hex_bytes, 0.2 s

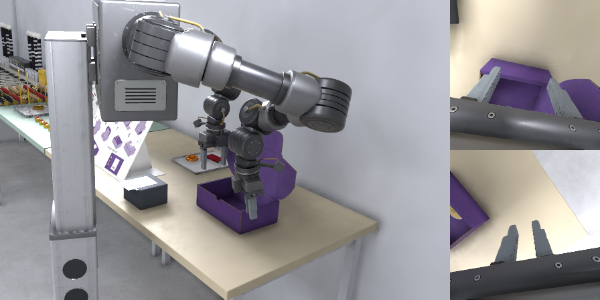R 109 575 1169, 16 98 9, 24 5 -97, 24. L -5 583 1553, 1 100 0, 80 0 60, 76. Base. Camera 716, 2 32 95, 100 -6 0

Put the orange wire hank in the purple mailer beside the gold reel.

800800800800800800C92AF98517BC8008008004FA800800800
